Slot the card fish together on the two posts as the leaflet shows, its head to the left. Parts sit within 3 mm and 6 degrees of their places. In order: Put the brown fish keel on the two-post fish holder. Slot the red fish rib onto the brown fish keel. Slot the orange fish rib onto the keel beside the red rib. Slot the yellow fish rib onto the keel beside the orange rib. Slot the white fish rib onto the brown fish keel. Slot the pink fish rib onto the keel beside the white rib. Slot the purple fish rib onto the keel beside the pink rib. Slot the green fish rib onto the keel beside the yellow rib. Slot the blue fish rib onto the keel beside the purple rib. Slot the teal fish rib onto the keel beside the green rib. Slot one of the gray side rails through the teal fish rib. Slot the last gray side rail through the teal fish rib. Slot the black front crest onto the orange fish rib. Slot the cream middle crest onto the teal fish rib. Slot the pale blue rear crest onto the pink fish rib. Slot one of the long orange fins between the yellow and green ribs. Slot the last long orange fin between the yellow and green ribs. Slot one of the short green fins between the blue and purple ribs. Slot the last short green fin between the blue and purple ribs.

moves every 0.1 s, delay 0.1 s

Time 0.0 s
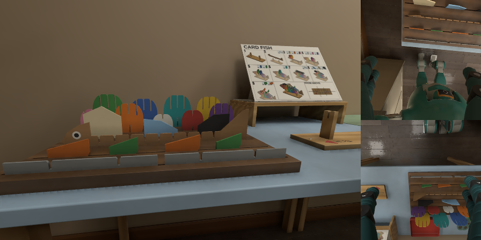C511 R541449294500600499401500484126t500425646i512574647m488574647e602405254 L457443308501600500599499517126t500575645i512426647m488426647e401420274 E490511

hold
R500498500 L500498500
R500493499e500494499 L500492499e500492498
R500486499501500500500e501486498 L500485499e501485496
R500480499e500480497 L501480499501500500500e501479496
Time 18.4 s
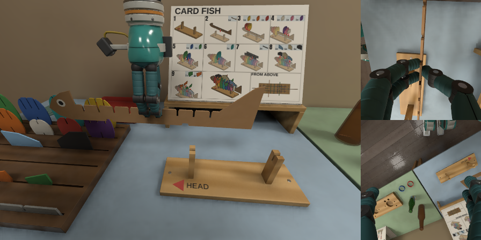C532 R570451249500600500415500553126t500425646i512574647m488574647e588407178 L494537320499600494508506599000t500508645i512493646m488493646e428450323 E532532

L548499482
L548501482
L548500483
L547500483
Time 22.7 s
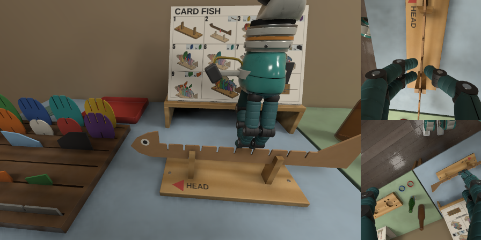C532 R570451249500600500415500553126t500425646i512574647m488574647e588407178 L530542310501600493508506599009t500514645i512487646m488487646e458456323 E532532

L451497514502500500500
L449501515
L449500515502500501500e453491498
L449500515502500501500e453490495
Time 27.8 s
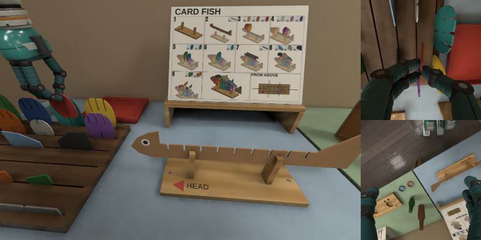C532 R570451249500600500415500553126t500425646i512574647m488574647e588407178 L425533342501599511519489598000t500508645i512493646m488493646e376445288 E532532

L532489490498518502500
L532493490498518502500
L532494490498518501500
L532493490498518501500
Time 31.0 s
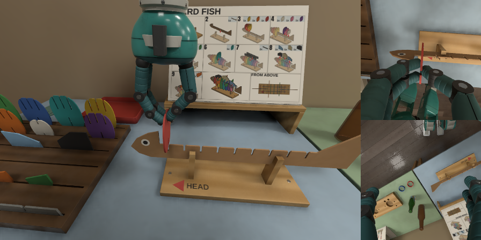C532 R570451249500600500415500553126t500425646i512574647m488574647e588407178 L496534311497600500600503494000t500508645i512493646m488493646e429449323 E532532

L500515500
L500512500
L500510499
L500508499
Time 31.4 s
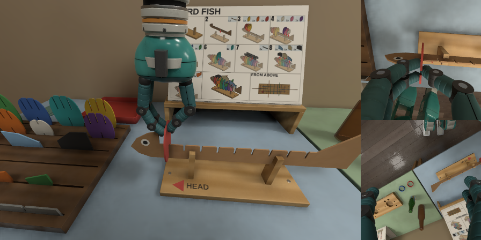C532 R570451249500600500415500553126t500425646i512574647m488574647e588407178 L496540311497600500600503493000t500508645i512493646m488493646e431452324 E532532

L500505500
hold
hold
hold
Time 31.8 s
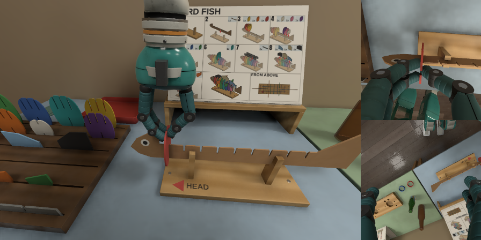C532 R570451249500600500415500553126t500425646i512574647m488574647e588407178 L496542311497600500600503493000t500508645i512493646m488493646e431454324 E532532

Lt500494498i500505498m500506498
Lt500499500i500501500m500501500
Lt500502500i500498500m500499500
Lt500503500i500497500m500497500
Lt500503499i500497499m500497499
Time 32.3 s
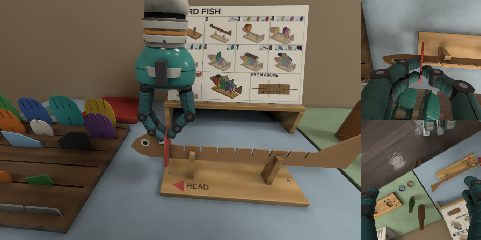C532 R570451249500600500415500553126t500425646i512574647m488574647e588407178 L496542311497600500600503493001t500510645i512492647m488492647e431454324 E532532

hold
Lt500502500i500497500m500497500
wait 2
L500499500t500501501
L500497500
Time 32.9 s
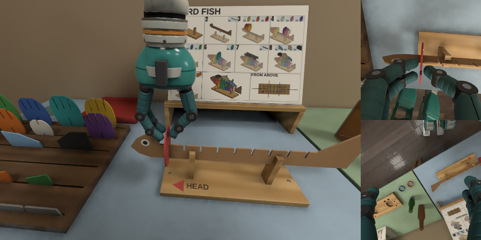C532 R570451249500600500415500553126t500425646i512574647m488574647e588407178 L496542311497600500600503493008t500513645i512488646m488488646e431454324 E532532

L500496500
L500490500
L500482500
L491481506500497500500
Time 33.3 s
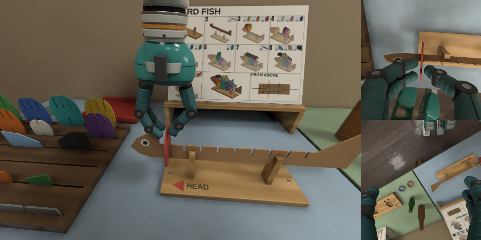C532 R570451249500600500415500553126t500425646i512574647m488574647e588407178 L496538311497600500600503493009t500514646i512488646m488488646e430451323 E532532

L475489516500490500500e472489492
L464495524500485500500
L458499527500484501500
L455501526500483501500
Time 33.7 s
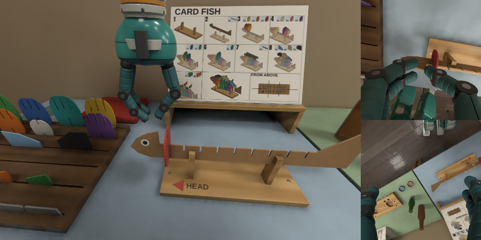C532 R570451249500600500415500553126t500425646i512574647m488574647e588407178 L485534319497600500599503510009t500514646i512488646m488488646e415448319 E532532

L453501523500482500500
L452502521500482500500
L451502518500482501500
L451503516500482501500
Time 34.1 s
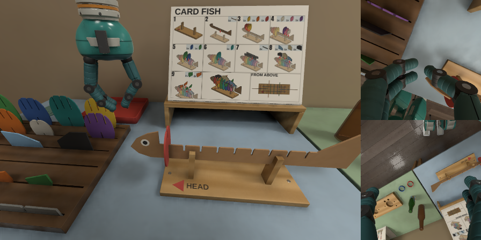C532 R570451249500600500415500553126t500425646i512574647m488574647e588407178 L466534328497600499594503533009t500514646i512488646m488488646e401448312 E532532

L450503515500482501500
L450503513500483500500
L450503512500482500500
L449503511500482501500
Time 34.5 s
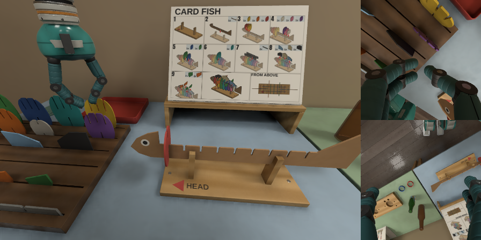C532 R570451249500600500415500553126t500425646i512574647m488574647e588407178 L444536335497600498582504557009t500514646i512488646m488488646e387448301 E532532

L449503511500482501500
L449504511500482501500
L449504510500483501500
L449503510500482500500
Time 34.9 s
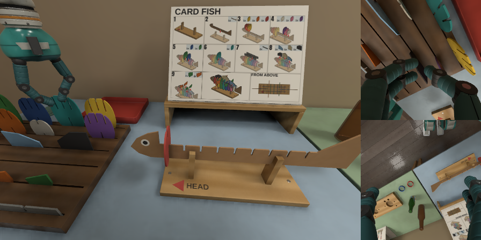C532 R570451249500600500415500553126t500425646i512574647m488574647e588407178 L418537340497600496560505580009t500514646i512488646m488488646e377446289 E532532

L449503511500482500500
L449504510500482501500
L449504510500482501500
L449503511500482500500
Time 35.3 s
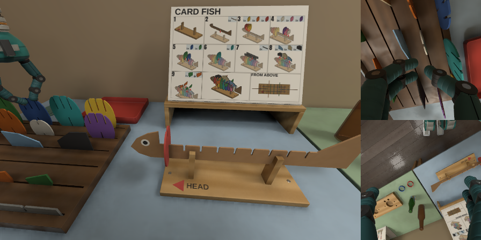C532 R570451249500600500415500553126t500425646i512574647m488574647e588407178 L396539345498600495536505593009t500514646i512488646m488488646e374446285 E532532

L449503510500483500500
L456505509500485501500
L467507507500489501500
L479508504500493501500
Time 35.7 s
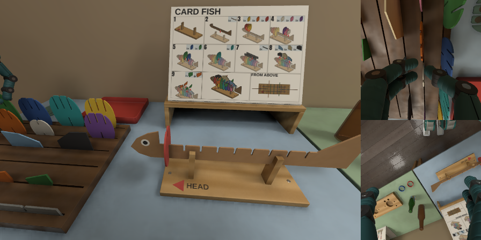C532 R570451249500600500415500553126t500425646i512574647m488574647e588407178 L377540348499600495515505599009t500514646i512488646m488488646e374446286 E532532

L491510502
L498508501
L500504500500500500500
hold
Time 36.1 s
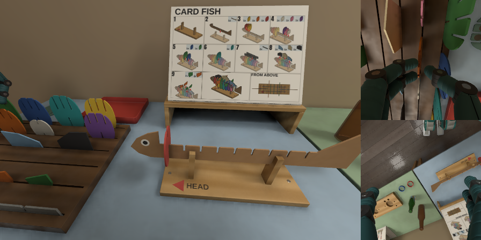C532 R570451249500600500415500553126t500425646i512574647m488574647e588407178 L371544350499600495508506599009t500514646i512488646m488488646e376448288 E532532

hold
L500507497
L500513496
L500513497
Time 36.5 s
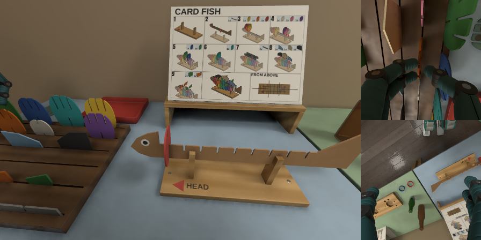C532 R570451249500600500415500553126t500425646i512574647m488574647e588407178 L371546349499600494508506599009t500514646i512488646m488488646e376449289 E532532

L500509499
L500505500
hold
hold
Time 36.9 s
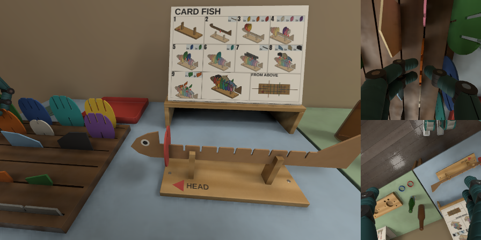C532 R570451249500600500415500553126t500425646i512574647m488574647e588407178 L371550348499600494508506599009t500514646i512488646m488488646e376449290 E532532

Lt500495500i500503501m500503501
Li500504501m500504501
Lt500495500m500505500
Lt500495500i500506500m500506500
Lt500497499i500503499m500503499
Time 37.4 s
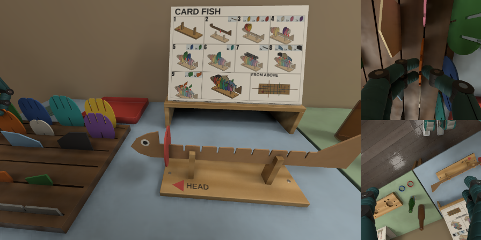C532 R570451249500600500415500553126t500425646i512574647m488574647e588407178 L371550348499600494508506599002t500509646i512491647m488491647e376449290 E532532

Lt500492496i500507497m500507497
L500498500t500486492i500510494m500511494
L500489500t500485492i500511494m500511494
L500477500i500511495m500512495
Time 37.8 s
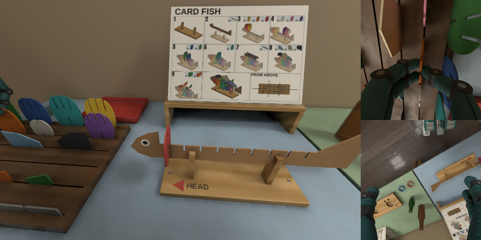C532 R570451249500600500415500553126t500425646i512574647m488574647e588407178 L371548348499600494508506599000t500507645i512493646m488493646e376449289 E532532

L500463500
L502455500t500486493
L513454498500504500500
L527459495500509500500
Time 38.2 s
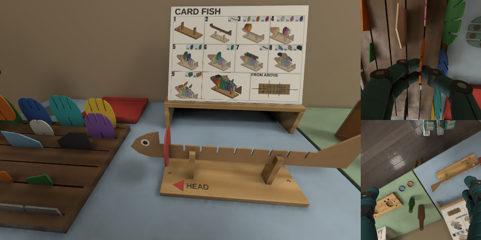C532 R570451249500600500415500553126t500425646i512574647m488574647e588407178 L372532348499600495509505599000t500507645i512493646m488493647e373445283 E532532

L540472493500514500500
L549485491499517500500
L552491490499518500500
L553493490500517500500
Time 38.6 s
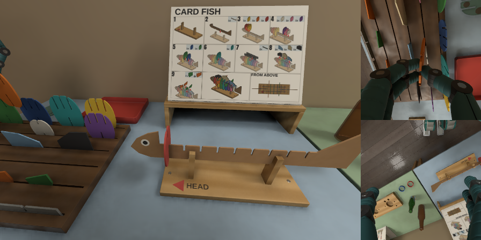C532 R570451249500600500415500553126t500425646i512574647m488574647e588407178 L394521344497600495534505594000t500507645i512493646m488493647e372442279 E532532

L553493490500517499500
L553493490499518499500
L553494490499518500500
L553494490499518500500
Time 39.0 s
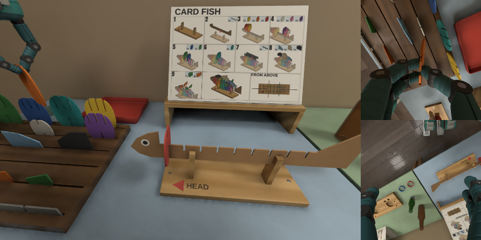C532 R570451249500600500415500553126t500425646i512574647m488574647e588407178 L417518339496600496558506581000t500507645i512493646m488493647e375443284 E532532

L553493490500518499500
L553493490500518499500
L552494489500518500500
L552494488500518500500e524502530
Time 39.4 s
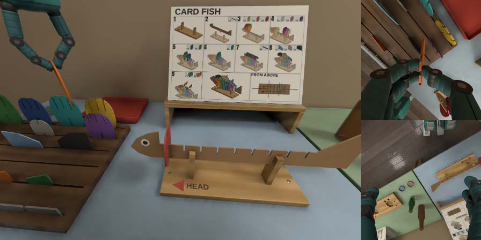C532 R570451249500600500415500553126t500425646i512574647m488574647e588407178 L441515335495600497578506562000t500507645i512493646m488493647e382446296 E532532

L552494487499518500500
L552494487500518500500
L552498485499518500500
L552496484500518499500
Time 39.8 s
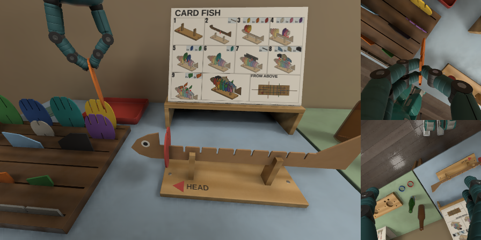C532 R571452249500600500415500553126t500425646i512574647m488574647e587408178 L464513329494600498592506538000t500507645i512493646m488493647e396448309 E532532

L551496482500517499500e539499524
L550498480500517499500
L549499478500518500500
L548499477500518500500
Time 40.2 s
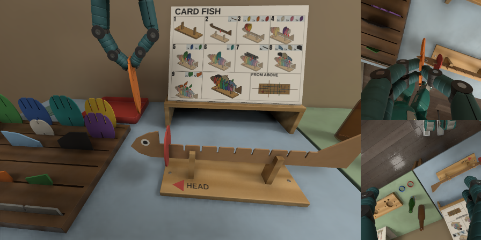C532 R570451249500600500415500553126t500425646i512574647m488574647e588407178 L484511321494600500599506515000t500507645i512493646m488493647e410447317 E532532

L546506477499517500500
L542513479500515499500
L529520485500510499500e531508506
L514525492500505499500
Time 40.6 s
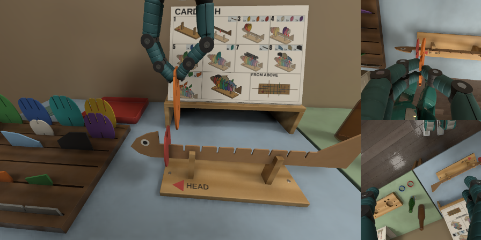C532 R570451249500600500415500553126t500425646i512574647m488574647e588407178 L503515311494600501599506491000t500507645i512493646m488493647e431450323 E532532

L504521497500502499500
L500514499
L500507500
L500502500
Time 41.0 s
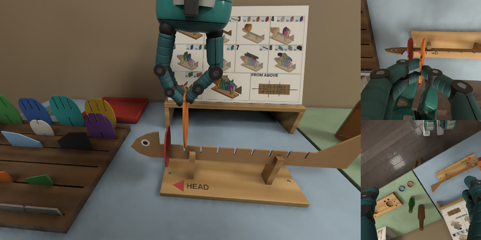C532 R570451249500600500415500553126t500425646i512574647m488574647e588407178 L505523310494600501599506488000t500507645i512493646m488493647e436454324 E532532

hold
hold
L500504501499501502500
L500509501498501505500
L500513500
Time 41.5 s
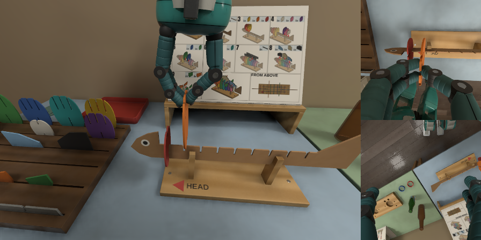C532 R570451249500600500415500553126t500425646i512574647m488574647e588407178 L505524310493600501599507488000t500507645i512493646m488493647e437455324 E532532

L501514500
L500518500
L499521500
L500519499
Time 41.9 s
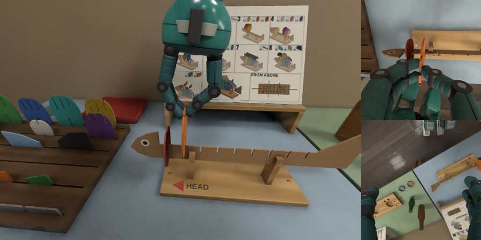C532 R570451249500600500415500553126t500425646i512574647m488574647e588407178 L505531310490600500599510487000t500507645i512493646m488493647e439458325 E532532

L501514500
L500512500
L499510500m500513494
L500506500
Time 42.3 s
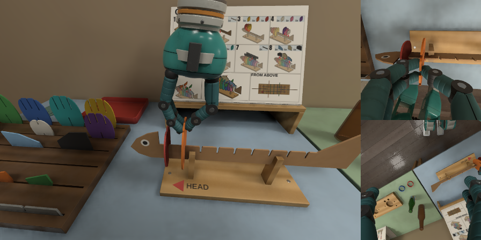C532 R570451249500600500415500553126t500425646i512574647m488574647e588407178 L505539310490599500599510487000t500507645i512493646m488493647e440463325 E532532

hold
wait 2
Lt500493497i500505498m500506497
Lt500499500i500501500m500501500
Lt500502500i500499500m500498500
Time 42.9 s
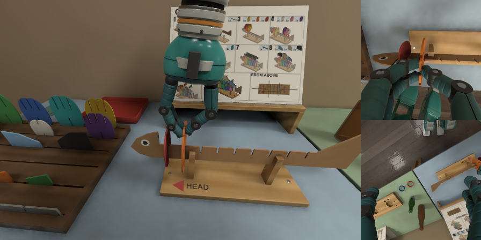C532 R570451249500600500415500553126t500425646i512574647m488574647e588407178 L505540310490600500599510487000t500508645i512492646m488493647e440463325 E532532

Lt500503500i500497500m500497500
Lt500503499i500496499m500496499
Lt500503500
Lm500497500
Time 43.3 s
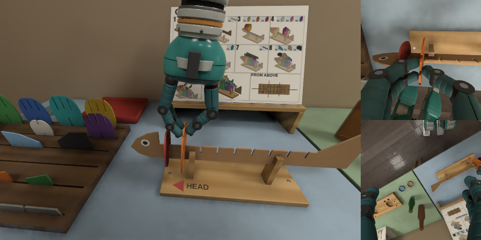C532 R570451249500600500415500553126t500425646i512574647m488574647e588407178 L505539310490600500599510487004t500511645i512490646m488490647e440463325 E532532

Lt500502500
L500499500t500502500
Li500499501
L500498500
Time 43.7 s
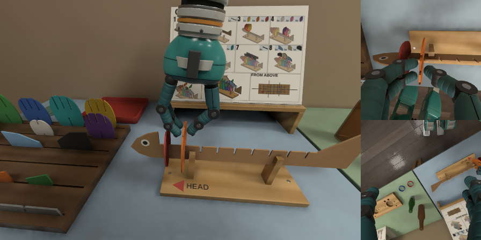C532 R570451249500600500415500553126t500425646i512574647m488574647e588407178 L505539310490600500599510487009t500514645i512488646m488487647e440463325 E532532

L500496500
L500490500
L500481500
L494481504500496500500
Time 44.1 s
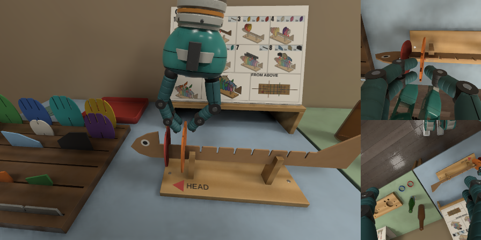C532 R570451249500600500415500553126t500425646i512574647m488574647e588407178 L505536310490600500599510487010t500514645i512487647m488487647e440462325 E532532

L485489510501490500500
L477496515500485500500
L474499518500482500500e471493496
L474501518500481500500
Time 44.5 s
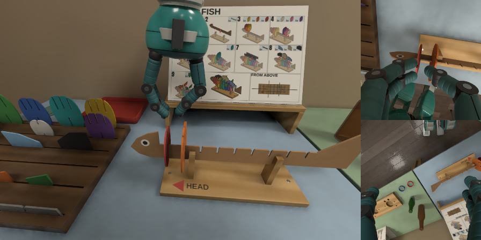C532 R570451249500600500415500553126t500425646i512574647m488574647e588407178 L496531316491600498599509508010t500514645i512487647m488487647e429458324 E532532

L474501518500482500500
L474501518501482500500
L474501518501482500500
L474502518500482500500
